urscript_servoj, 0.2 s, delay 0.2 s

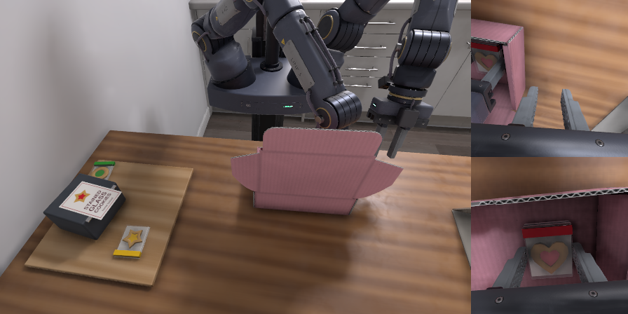R joints -45 70 -19 67 2 56 37, 500 120 26, 0 0 -100, 3 100 0, 58. L joints 22 19 17 114 146 -30 -163, 473 261 116, 34 -10 -94, 0 99 -10, 30. Torso joints 507. Base. Camera 931 -27 563, -68 -10 -72, -9 99 -4
servoj([-0.7814, 1.2202, -0.3270, 1.1703, 0.0346, 0.9777, 0.6414]) # right
rq_move(120) # right
servoj([0.3756, 0.3344, 0.2883, 1.9851, 2.5526, -0.5240, -2.8386]) # left
rq_move(186) # left
set_torso([0.507])
set_base([0.000, 0.000, 0.0000])

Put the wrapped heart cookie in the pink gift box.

servoj([-0.7808, 1.2205, -0.3272, 1.1700, 0.0343, 0.9785, 0.6409]) # right
rq_move(94) # right
set_base([0.000, 0.000, 0.0001])
